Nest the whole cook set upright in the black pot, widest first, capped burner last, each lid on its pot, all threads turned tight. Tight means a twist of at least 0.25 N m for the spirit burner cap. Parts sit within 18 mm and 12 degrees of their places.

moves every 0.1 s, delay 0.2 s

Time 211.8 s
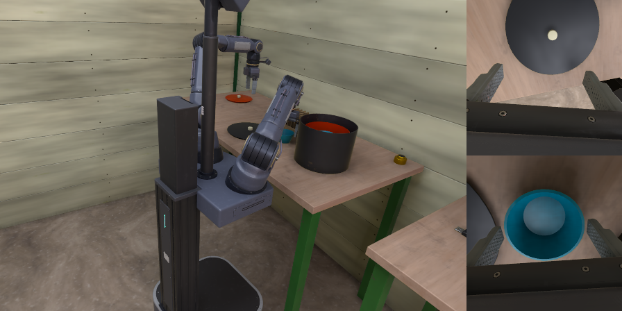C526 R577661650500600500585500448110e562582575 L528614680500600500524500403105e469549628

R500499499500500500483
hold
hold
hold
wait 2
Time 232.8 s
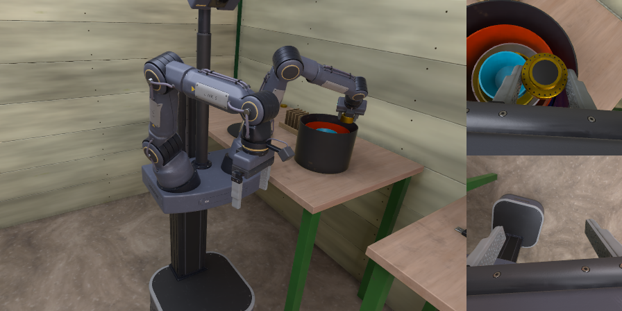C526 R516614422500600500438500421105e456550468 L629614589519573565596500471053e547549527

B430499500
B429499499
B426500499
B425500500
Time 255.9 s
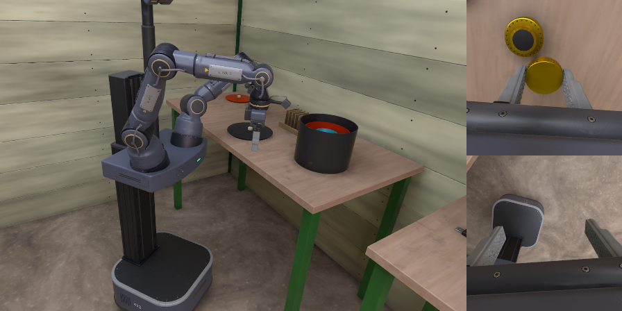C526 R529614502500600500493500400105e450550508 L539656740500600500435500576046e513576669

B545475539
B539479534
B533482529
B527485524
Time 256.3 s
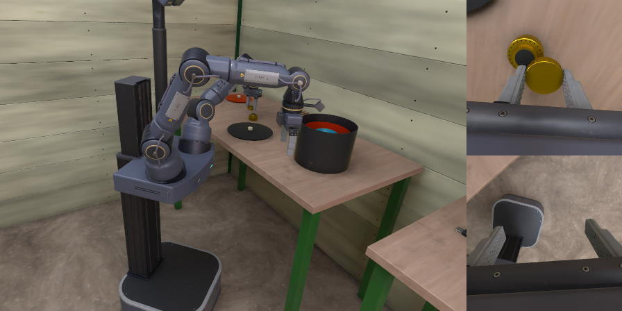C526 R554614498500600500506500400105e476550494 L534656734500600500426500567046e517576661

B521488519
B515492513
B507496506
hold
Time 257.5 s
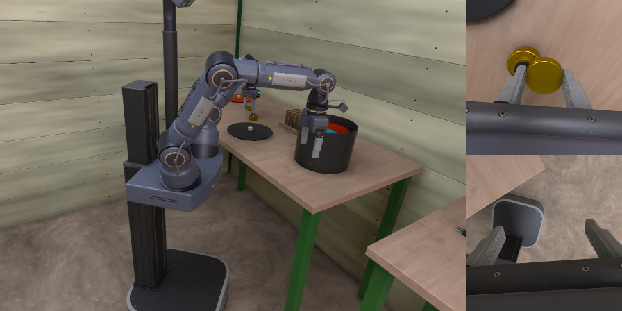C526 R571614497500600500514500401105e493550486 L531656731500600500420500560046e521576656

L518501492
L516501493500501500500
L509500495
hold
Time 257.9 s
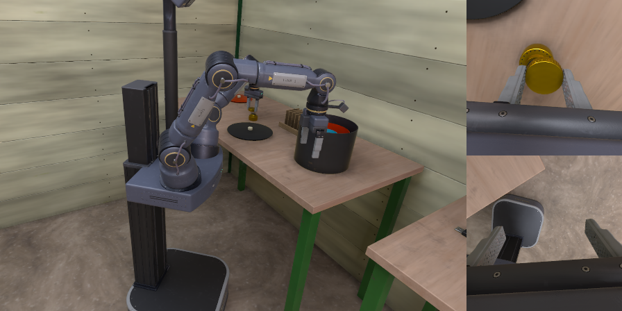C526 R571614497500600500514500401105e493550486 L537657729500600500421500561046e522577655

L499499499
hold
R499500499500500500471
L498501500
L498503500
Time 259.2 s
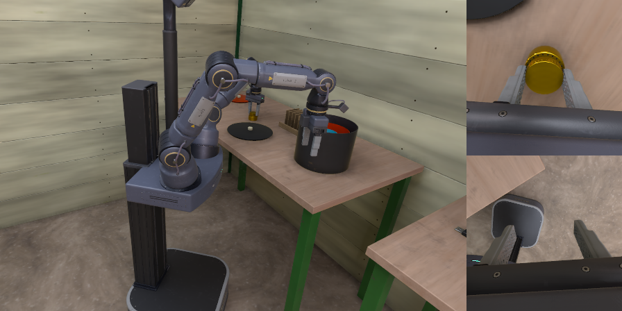C526 R571614497500600500514500401076e493550486 L538664728500600500421500561046e524579655

L499503500500534501500
L499503500500546500500
L499503499500552500500
L498503499500555500500
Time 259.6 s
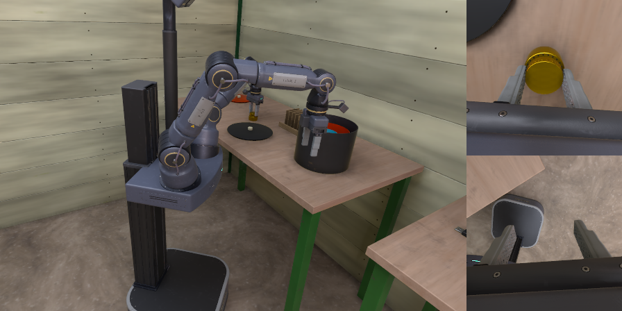C526 R571614497500600500514500401076e493550486 L539664729500600500448500585046e523579656

L498503499500555500500
L498503499500554500500
L498503499500555500500
L498503499500556500500
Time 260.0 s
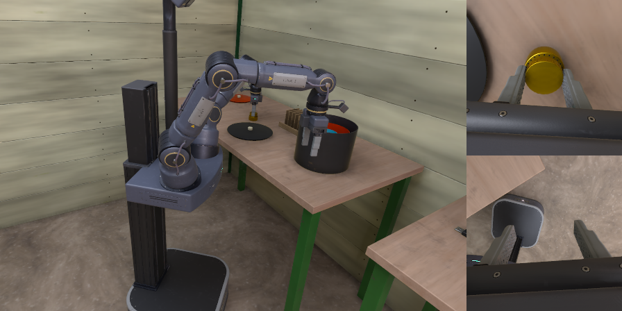C526 R571614497500600500514500401076e493550486 L539664729500600500522500598046e519577658

L498503498500556500500
L498503498500554500500
L498503498500555500500
L498503499500554500500
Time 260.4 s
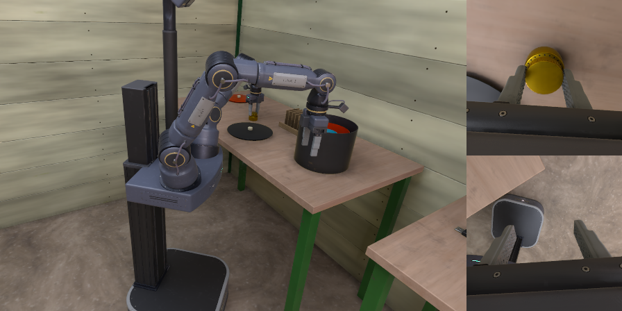C526 R571614497500600500514500401076e493550486 L539664729500600500584500554046e516576660

L498503499500555500500
L498503499500555500500
L497503499500555500500
L497503499500554500500
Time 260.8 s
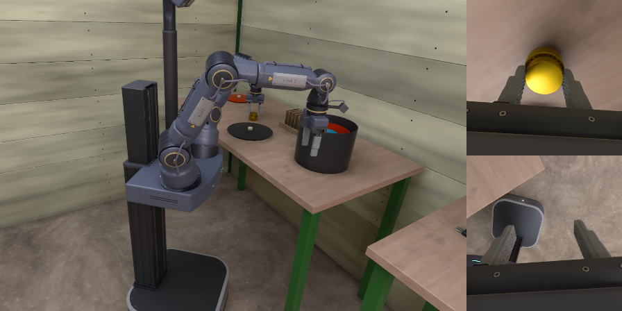C526 R571614497500600500514500401076e493550486 L539664728500600500598500479046e512575661

L497503499500554501500
L498503500500555501500
L498503500500555500500
L498503500500555500500
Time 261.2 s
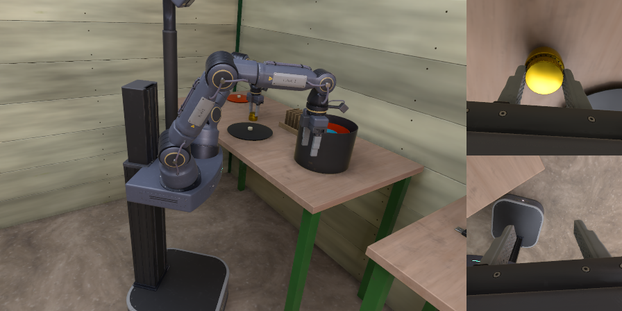C526 R571614497500600500514500401076e493550486 L539664728500600500556500417046e508574663

L498503499500555501500
L498503499500554501500
L498503499500555500500
L498503499500554500500
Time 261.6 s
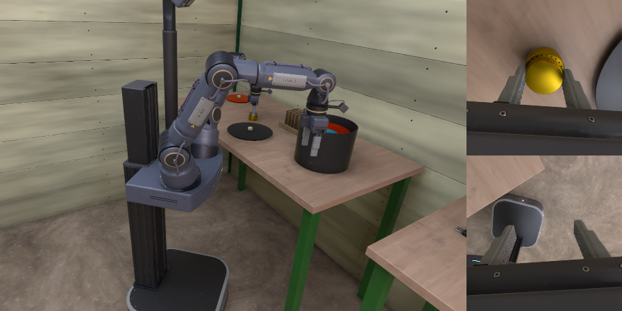C526 R571614497500600500514500401076e493550486 L539664728500600500480500402046e505574665

L498503499500555501500
L498503500500555501500
L498503500500554500500
L498501499500551500500
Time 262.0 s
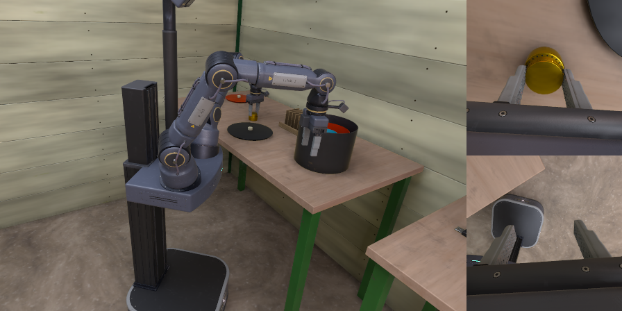C526 R571614497500600500514500401076e493550486 L539664728500600500418500443046e501574667

L498494498500540501500
L500485495500527501500
L507471488500506500500
R498499498 L514462478500488500500
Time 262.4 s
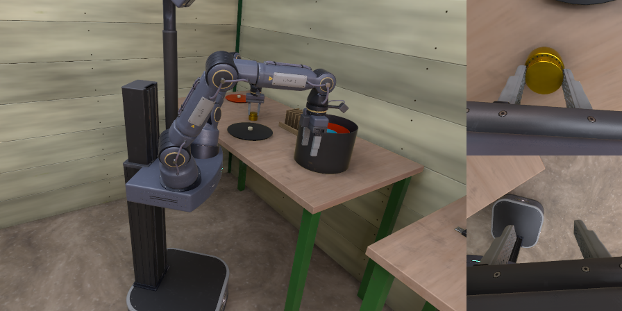C526 R571614497500600500514500401076e493550486 L539663728500600500400500504046e498575668

L523460466501473500500
L528463456500464500500
L531467452500460500500
L531468449500458500500
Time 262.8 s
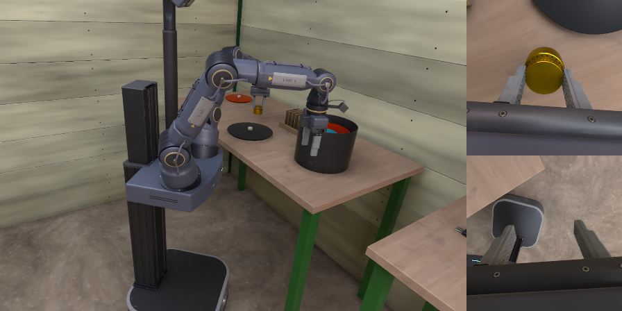C526 R571614497500600500514500401076e493550486 L546649718500600501402500483046e499567661

L530471449500458500500
R499500500 L531471447500456499500
R502500504501497496500 L529473447500457499500
R506501511502494492500 L529474445500456500500
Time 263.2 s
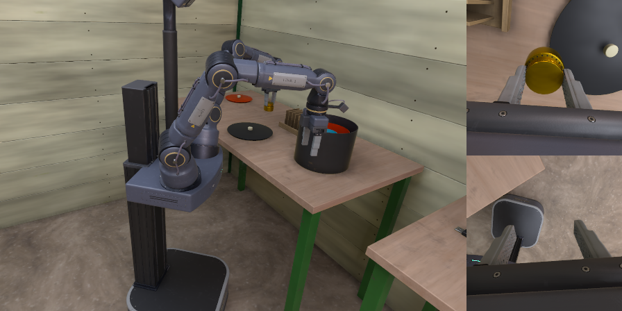C526 R571614497500600500514500401076e493550486 L559636697500600501429500430046e501558650

R510501521504488486500 L527475445499456500500
R516502531506484480500 L527475444499455500500
R518502536508481476500 L525476444500455499500
R519501539511480475500 L525477443500455499500
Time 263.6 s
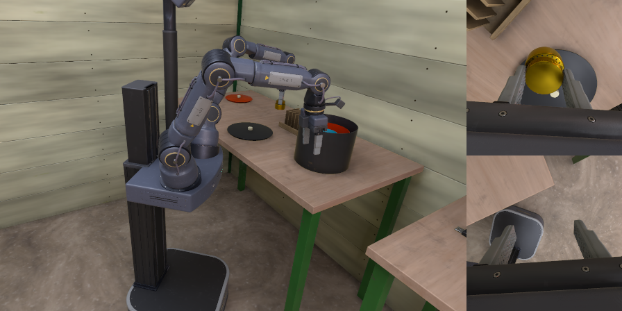C526 R575615504514599505527501404076e490549486 L572626674500600500484500401046e502553641

R519500541513479476500 L525478440500454500500
R519500541514480477500 L523479441499454500500
R518500542516479478500 L522480441500454500500
R516500543518479479500 L520480440500454499500
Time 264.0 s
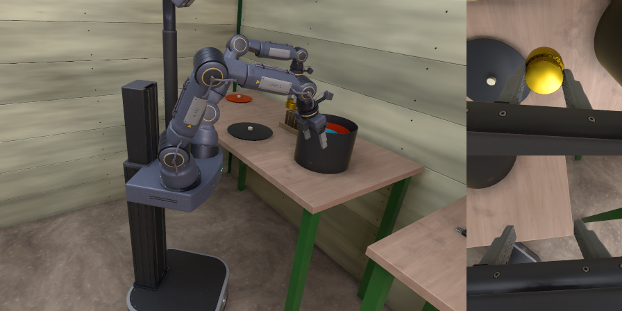C526 R583615520542587527553501415076e485548482 L582616650499600500547501412046e505551635

R515499542519480481500 L519482439500455499500
R515498543521480482500 L519482437500453499500
R514497541522480484500 L517484439500454500500
R514497541524479484500 L517486436499453500500
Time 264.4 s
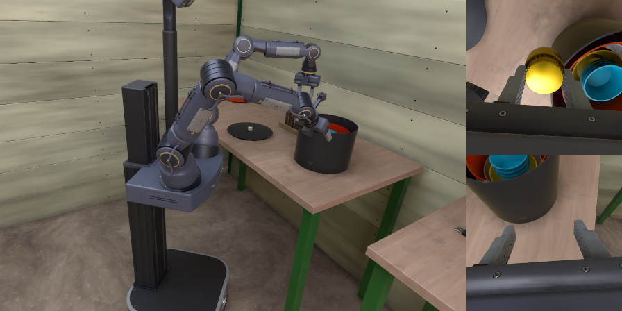C526 R590616538551563559576501435076e491554473 L591609625500600500591500458046e512551627

R513495539525480486500 L515490437499454499500
R511495539526480488500 L513493437500454499500
R510495537524481491500 L511500440500457500500
R509497535521484493500 L509508447500462500500e519513471
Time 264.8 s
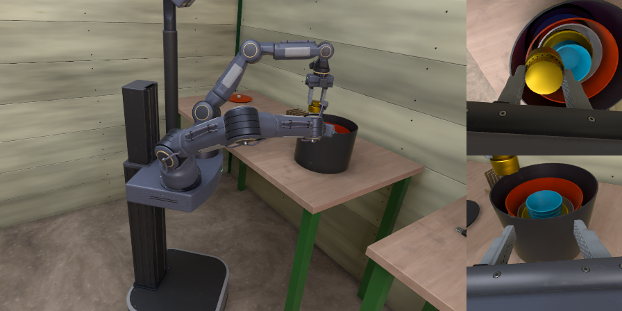C526 R597615556538528588592501460076e510580458 L598604598500600500597500524046e520553614

R507498534514489496500 L506513463500472499500
R505499532508494498500 L503512479500483499500
R503498530 L500507491499492500500
R503499526
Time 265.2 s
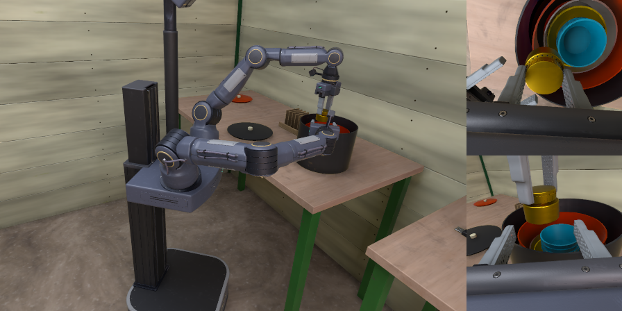C526 R601614570521502598598500479076e526607462 L602607579500600501575500566046e527557602

R502499519500500500500
R502500512
R500500505
hold
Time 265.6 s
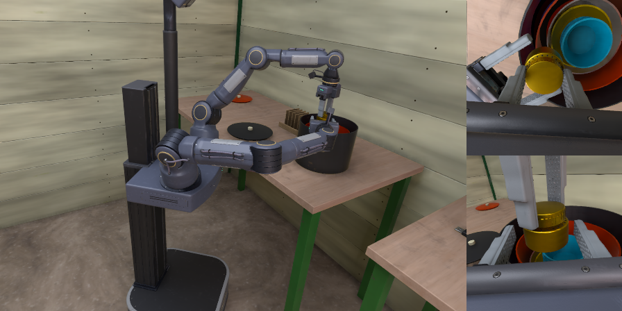C526 R602614580519500598598500481076e531610471 L602609577500600500572501569046e527558601

hold
hold
R499499500
hold
L498499501
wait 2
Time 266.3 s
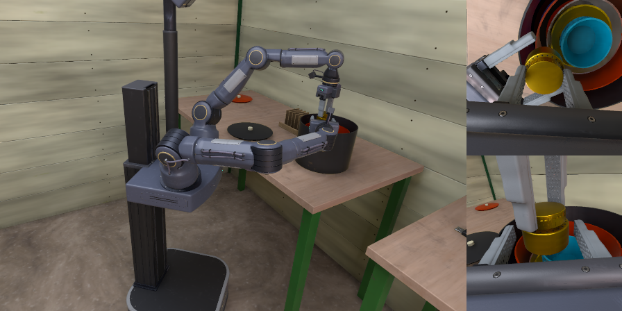C526 R603614580519500598598500481076e531610472 L602609577500600500573500569046e527558601

hold
R499499500500500500460
R499499500500500500460
R498499500500500500460
hold
R499499499500500500460
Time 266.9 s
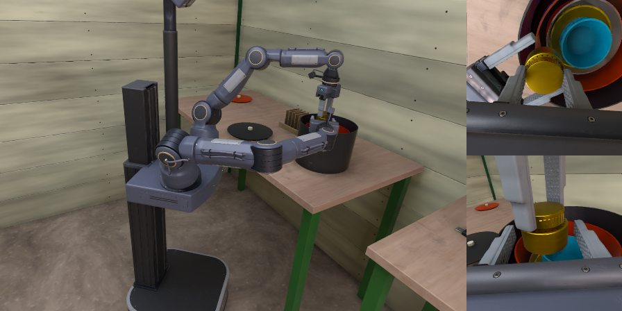C526 R603614581519500598598500481072e531610472 L602609578500600500573500569046e527558601

R498499500500500500490
R498499500500500500490
R498499500501500500490
hold
hold
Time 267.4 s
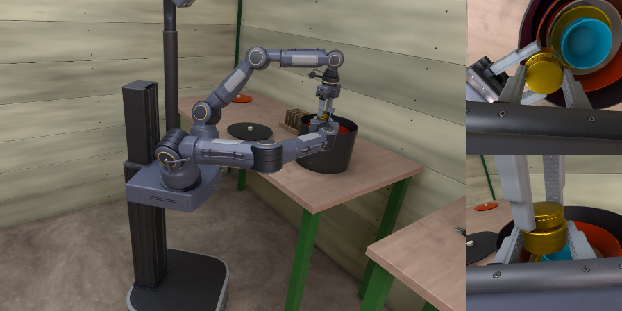C526 R603614580520500598598500480054e531610472 L602609578499600500573501569046e527558601

hold
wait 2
L499499500500507499504
L499499500500516499500
L499499500500529499500
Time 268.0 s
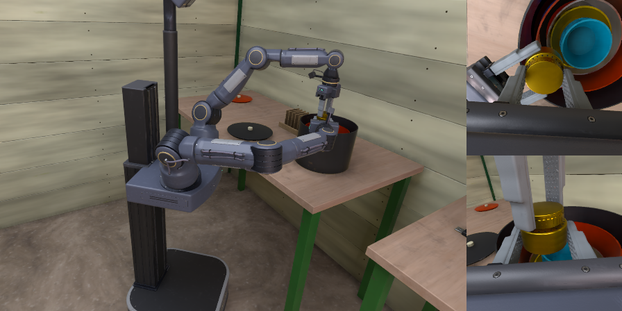C526 R603614580520500598598500480054e531610472 L602609578499600500573501569046e527558601

L499499500500541500500
L499500500499549500500
L499500500499552500500
L499499500499553500500
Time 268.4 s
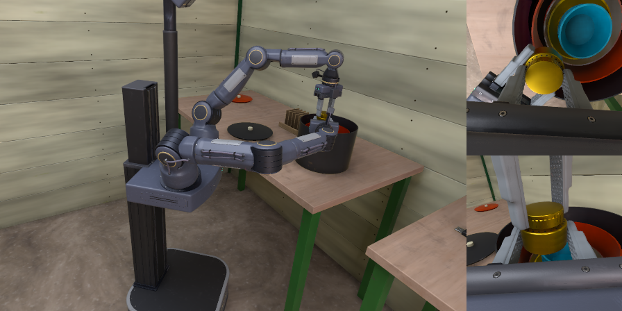C526 R603614580520500598598500480054e531611472 L602609578500600500593500537046e528558602

L499499500500552500500
L499499499500553499500
L498500499499552500500
L498499500499554500500
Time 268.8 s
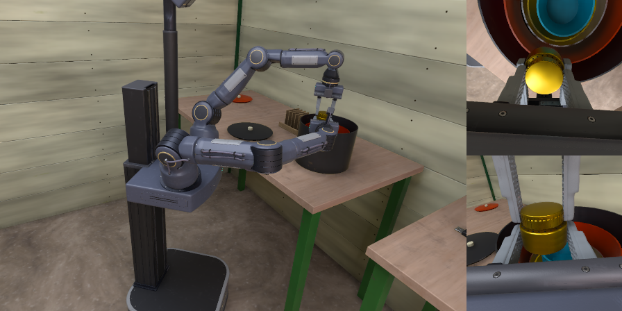C526 R603614581520500598598501480054e531610472 L602609578499600500593501463046e529559605

R499499500500500500500 L499499500499554500500
L499499500499553500500
L499500500500553500500
L498500500500553500500
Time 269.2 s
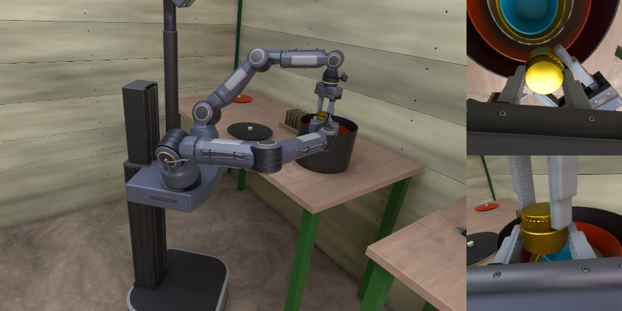C526 R603614581520500598598500480054e531610472 L602609578500600500542500409046e530560607

L498500500500552500500e506506507
L498499500500552500500
L499500500500552500500
L499500500500552500500
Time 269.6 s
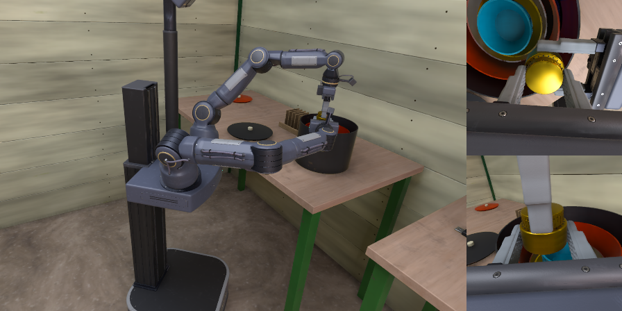C526 R603614581520500598598500480054e531610472 L602609578500600500468500405046e531561610

L498500500500554500500
L498499500500553500500
L498499500500553500500
L499500500500553500500
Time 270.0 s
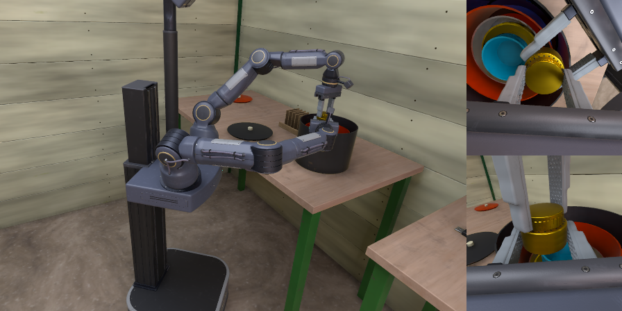C526 R603614581520500598598500480054e531610472 L602609578500600500412500453046e532562612

L499500500500553500500
L499500500500554500500
L498499500500554500500
L498499500500554500504e506507505
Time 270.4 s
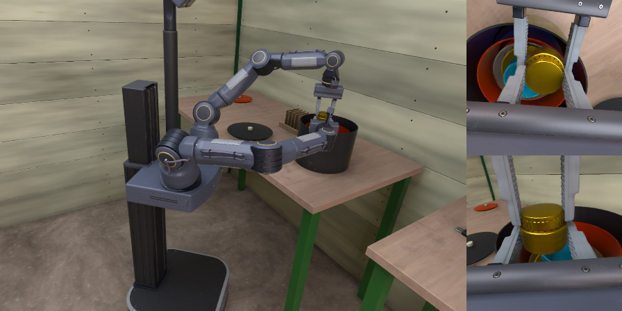C526 R603614581520500598598500480054e531610472 L602609578500600500403500526046e533564614

L497500499500558500500
R498499500 L498500499500554500500
L497500499500552500500
L497500499500540500500
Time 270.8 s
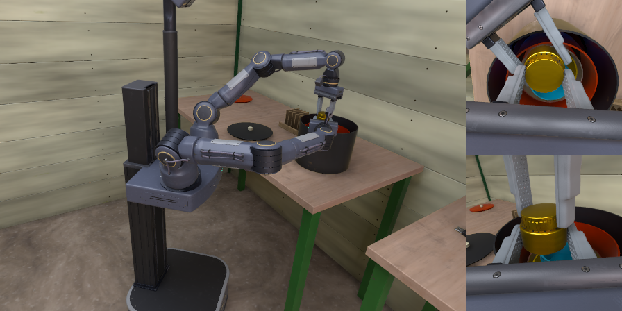C526 R603614581523500597597500477054e531610471 L602609578500600500445500583047e535566616

L497500499500526500500
L497500499500516500500
L498500500500509500500
L498500500
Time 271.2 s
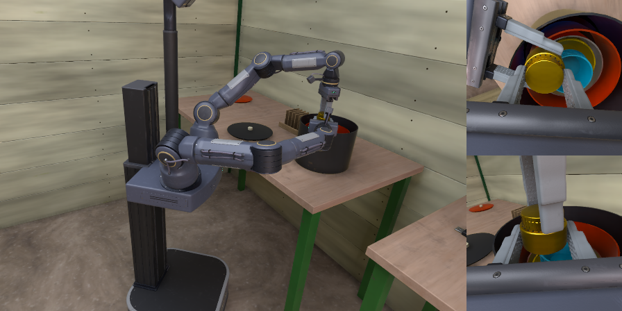C526 R603614581524500597597500476054e531610471 L602609578500600500494500600047e536567617

hold
R497498499500497500521
hold
hold
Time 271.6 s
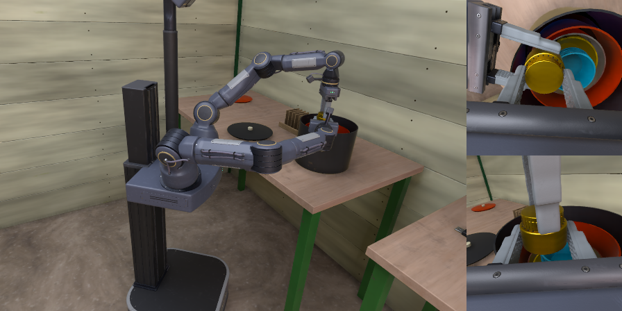C526 R603614581522500598598500478054e531610471 L602609578500600500500500600046e536567617

hold
hold
hold
hold
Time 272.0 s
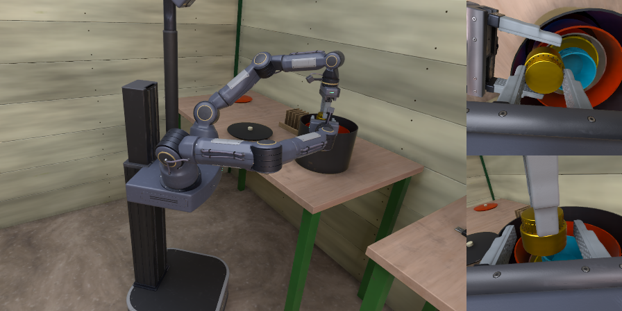C526 R603614580520500598598500480075e531610472 L602610578500600500503500600046e536567617

R498499495
R497499490
R495499480
R492499473
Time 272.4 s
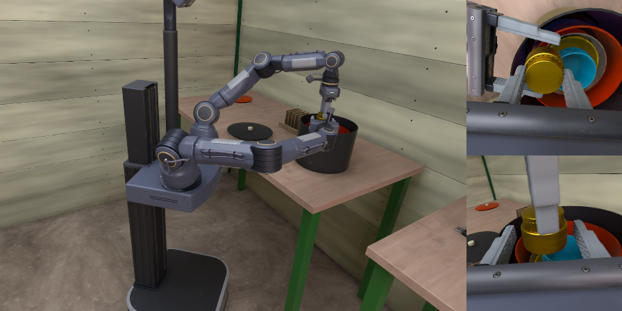C526 R602614579520500598598500480075e531610471 L602610578500600500502500600046e536567617

R490500471495500501500 L500498502500496500500
R486500473488500502500 L502497505500491500500
R482501478480499503500 L505495510500482500500
R480502480474499505500 L508494515501475500500
